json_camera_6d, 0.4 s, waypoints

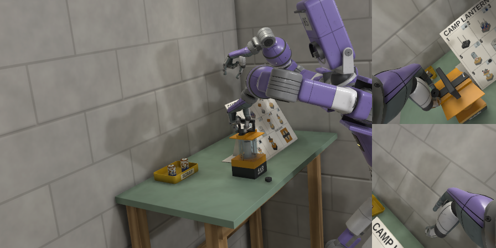R 207 -227 1989, -22 91 34, -91 -31 26, 28, tips 16 17 124, 15 77 126, 6 44 74, -10 40 66. L 215 23 1724, 10 97 22, 76 7 -65, 10, tips 16 -29 123, 16 -65 125, 6 -44 70, -10 -40 62. Base. Camera 643, -11 -97 -23
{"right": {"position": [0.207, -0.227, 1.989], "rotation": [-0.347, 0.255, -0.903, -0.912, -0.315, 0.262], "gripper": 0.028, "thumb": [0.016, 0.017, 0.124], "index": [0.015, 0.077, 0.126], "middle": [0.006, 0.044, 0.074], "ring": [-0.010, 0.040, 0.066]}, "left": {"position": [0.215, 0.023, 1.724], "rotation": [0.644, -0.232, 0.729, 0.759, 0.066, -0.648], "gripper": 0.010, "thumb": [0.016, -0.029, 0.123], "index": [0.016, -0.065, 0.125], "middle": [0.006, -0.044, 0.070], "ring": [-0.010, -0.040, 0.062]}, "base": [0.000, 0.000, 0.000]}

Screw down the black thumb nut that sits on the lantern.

{"right": {"position": [0.208, -0.228, 1.989], "rotation": [-0.350, 0.263, -0.899, -0.913, -0.312, 0.264], "gripper": 0.027, "thumb": [0.016, 0.017, 0.124], "index": [0.015, 0.077, 0.126], "middle": [0.006, 0.044, 0.074], "ring": [-0.010, 0.040, 0.066]}, "left": {"position": [0.215, 0.022, 1.725], "rotation": [0.970, -0.150, 0.192, 0.221, 0.206, -0.953], "gripper": 0.000, "thumb": [0.016, -0.038, 0.122], "index": [0.017, -0.054, 0.122], "middle": [0.006, -0.044, 0.067], "ring": [-0.010, -0.040, 0.058]}, "base": [0.000, 0.000, 0.000]}
